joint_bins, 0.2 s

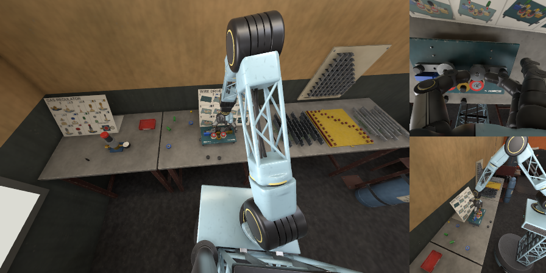R joints -20 42 -11 113 13 26 80, 652 119 945, 1 -2 -100, 17 -99 2, 27, tips 0 -27 159, 30 99 175, 0 23 161, -30 95 176. Torso joints 630. Base. Camera 11 209 1770, 56 4 -83, 7 -100 0

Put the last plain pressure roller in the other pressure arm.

128 130 128 128 128 127 128 20 128 128 128 128 128 128 128 128 128 128 128 128 128 128 128 128
